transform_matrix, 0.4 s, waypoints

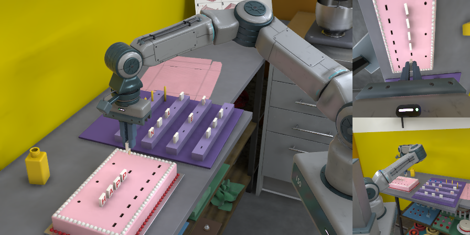R 589 -174 141, -1 0 -100, 86 -52 0, 7. Base. Camera 599 847 804, -11 -86 -50, -99 13 0
matrix: 0.517 0.856 -0.007 0.589 0.856 -0.517 -0.004 -0.174 -0.007 -0.004 -1.000 0.141; gripper: 0.007
base: 0.000 0.000 0.000

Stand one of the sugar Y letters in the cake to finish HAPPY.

matrix: 0.502 0.865 0.002 0.593 0.865 -0.502 -0.005 -0.170 -0.003 0.004 -1.000 0.136; gripper: 0.005
